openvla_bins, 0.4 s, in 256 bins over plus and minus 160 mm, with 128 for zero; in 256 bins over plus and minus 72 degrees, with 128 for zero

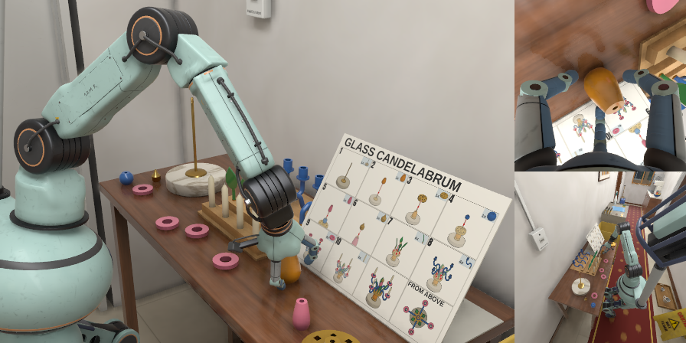R 61 195 1187, 16 64 75, 29 -76 58, 74, tips 0 -45 147, 39 23 146, -39 22 146. Base. Camera 669, -1 -93 -38

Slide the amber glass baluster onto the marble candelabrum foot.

129 132 132 128 128 128 109 128 134 128 125 127 128 131 127 128 128 128 128
